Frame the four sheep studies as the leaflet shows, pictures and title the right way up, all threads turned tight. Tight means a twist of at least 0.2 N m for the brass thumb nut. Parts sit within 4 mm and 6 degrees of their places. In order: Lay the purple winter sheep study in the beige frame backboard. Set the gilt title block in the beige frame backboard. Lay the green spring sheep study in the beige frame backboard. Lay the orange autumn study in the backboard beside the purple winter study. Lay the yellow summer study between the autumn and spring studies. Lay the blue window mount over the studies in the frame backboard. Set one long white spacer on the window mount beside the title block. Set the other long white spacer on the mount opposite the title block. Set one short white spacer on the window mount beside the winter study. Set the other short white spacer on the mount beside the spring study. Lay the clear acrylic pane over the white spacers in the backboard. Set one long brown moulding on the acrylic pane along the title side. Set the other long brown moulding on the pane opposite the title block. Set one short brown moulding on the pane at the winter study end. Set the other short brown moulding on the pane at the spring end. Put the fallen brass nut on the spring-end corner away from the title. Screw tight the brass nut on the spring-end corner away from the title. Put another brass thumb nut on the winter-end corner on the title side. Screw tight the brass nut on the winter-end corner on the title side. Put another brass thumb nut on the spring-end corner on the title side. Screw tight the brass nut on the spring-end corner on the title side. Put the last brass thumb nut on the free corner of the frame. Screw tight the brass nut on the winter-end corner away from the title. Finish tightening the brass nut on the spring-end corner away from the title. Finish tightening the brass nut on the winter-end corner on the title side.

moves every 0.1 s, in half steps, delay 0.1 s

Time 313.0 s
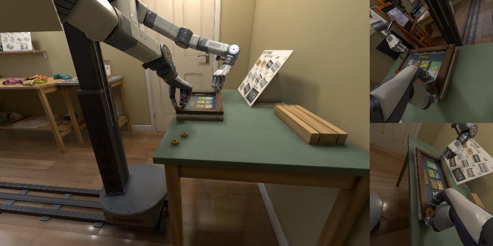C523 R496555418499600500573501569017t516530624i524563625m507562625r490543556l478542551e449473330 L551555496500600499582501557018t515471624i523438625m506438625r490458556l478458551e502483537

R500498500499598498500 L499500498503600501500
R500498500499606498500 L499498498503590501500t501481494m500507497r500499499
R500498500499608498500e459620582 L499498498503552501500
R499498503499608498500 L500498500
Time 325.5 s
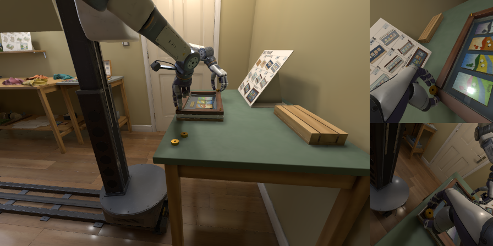C523 R495554417500600499471501596034t515522624i523571626m506571626r490540566l479539560e466468333 L551554496499600501421499561035t515478624i524429625m506429625r490460566l479461560e480488572

R500500500500406500500e565522543 L503500501500406500500
R500500500498396501500 L503500501502398499500
R503500501498392501500 L502500499502392499500
R503500501498390501500 L500500500502388499500
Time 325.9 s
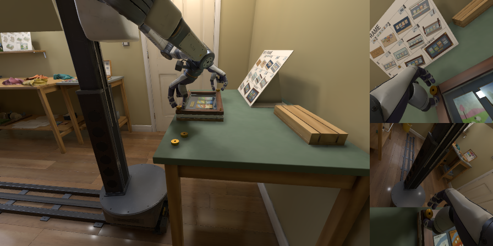C523 R495554418500600500415500553034t515522624i523571626m506571626r490540566l479539560e479473342 L551554496500600499400500496035t515478624i524429625m506429625r490460566l479461560e476500564

R502502499498392501500e568512566 L498502501503390501500e518538396
R500502500497390499500e569500568 L497502499503390501500
R500500500497390499500 L499504498503390501500
R500500500497390499500e552496561 L499506498501396502500
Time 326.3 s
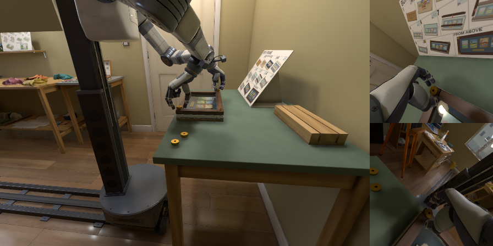C523 R495554418500600500403500476034t515522624i523571626m506571626r490540566l479539560e493476355 L552554496501600499434500425035t515478624i524429625m506429625r490460566l479461560e478509543

R500502500498390501500 L496504497502432504500
R501502502500390500500e545480556 L496502497504472503500
R501502502499390498500e546468555
R501504502499394498500
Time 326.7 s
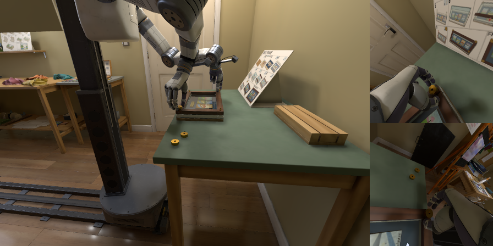C523 R496554417500600500450500413034t515522624i523571626m506571626r490540566l479539560e503474367 L551555496500600500470500405035t515478624i524429625m506429625r490460566l479461560e481510527

R498504501498432501500
hold
R500500500500496500500
hold
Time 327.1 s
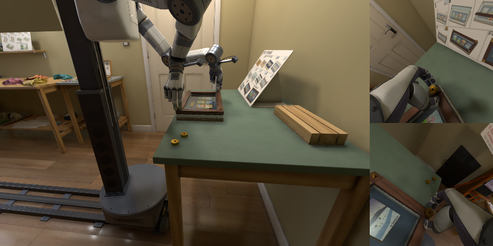C523 R495555417500600499489499401034t515522624i523571626m506571626r490540566l479539560e508471374 L551555496500600501469501405035t515478624i524429625m506429625r490460566l479461560e481510527

Rt500505500i500494500m500495500 Lt500496500i500504500m500505500
R500500500
Ri500493500m500494500 Lt500496500i500504500m500505500
Rt500504500i500493500m500494500 L500500500t500497500i500504500m500505500
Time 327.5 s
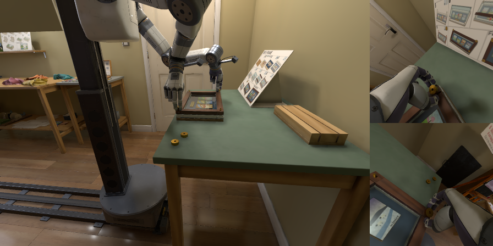C523 R495555418500600499489499401025t515526624i524566626m506567626r490540566l479539560e508470374 L551555496500600501469501405027t515475624i524432625m506433625r490460566l479461560e482510527

Rt499504500i500493500m501494500 Lt500497500i500504500m500505500
Rt500499500i500498499m501494500 Lt500497500i500504500m500501500
Rt500501500i500497499m500499500 Lt500497500i500504500
Rt501508498i499493498m499496498r500500499l500500499 Lt500501500i499500500m500502499
